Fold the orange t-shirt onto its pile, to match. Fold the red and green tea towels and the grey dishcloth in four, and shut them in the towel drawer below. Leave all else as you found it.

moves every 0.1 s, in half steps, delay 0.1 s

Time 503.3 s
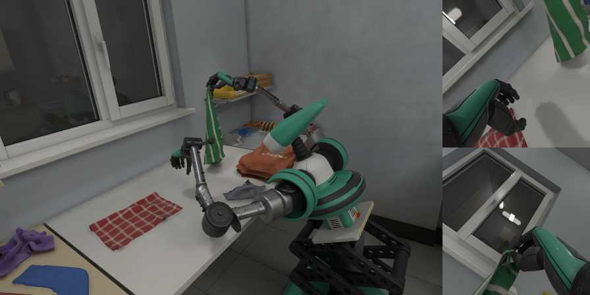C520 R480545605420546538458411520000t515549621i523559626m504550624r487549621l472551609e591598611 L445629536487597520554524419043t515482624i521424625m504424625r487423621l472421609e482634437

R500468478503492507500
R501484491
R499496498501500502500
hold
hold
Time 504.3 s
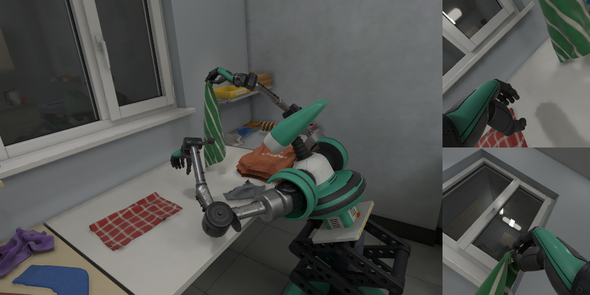C520 R480541602417543536461410517000t515549621i523559626m504550624r487549621l472551609e590597610 L445629536487597520554524419043t515482624i521424625m504424625r487423621l472421609e483634437

hold
hold
hold
hold
hold
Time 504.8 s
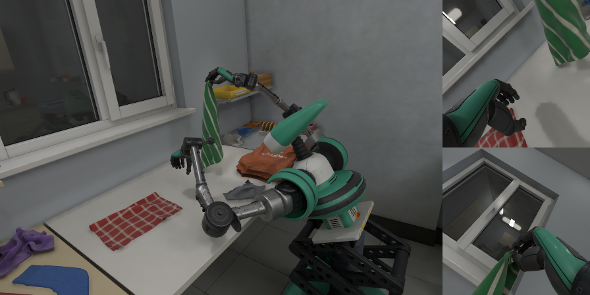C520 R480541602417543536461410517000t515549621i523559626m504550624r487549621l472551609e590597610 L445629536487597520554524419043t515482624i521424625m504424625r487423621l472421609e483634437

hold
hold
hold
hold
hold
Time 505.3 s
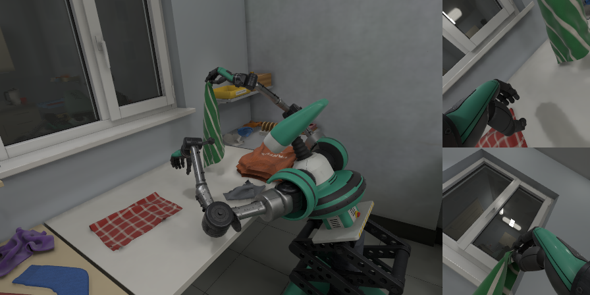C520 R480541602417543536461410517000t515549621i523559626m504550624r487549621l472551609e590597610 L445629536487597520554524419043t515482624i521424625m504424625r487423621l472421609e483634437

hold
hold
hold
hold
hold
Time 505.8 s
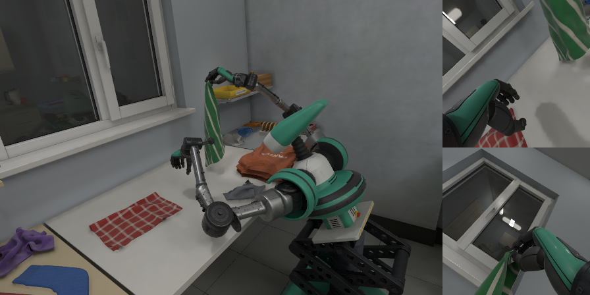C520 R480541602417543536461410517000t515549621i523559626m504550624r487549621l472551609e590597610 L445629536487597520554524419043t515482624i521424625m504424625r487423621l472421609e483634437

hold
hold
hold
hold
hold
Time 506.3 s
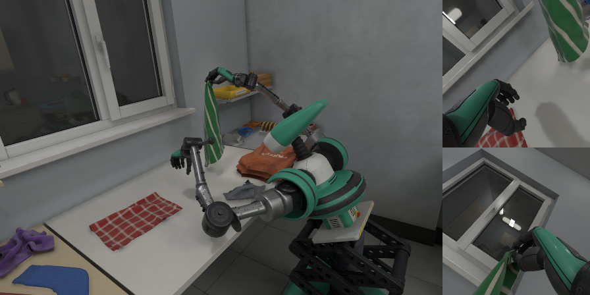C520 R480541602417543536461410517000t515549621i523559626m504550624r487549621l472551609e590597610 L445629536487597520554524419043t515482624i521424625m504424625r487423621l472421609e483634437

hold
hold
hold
hold
hold
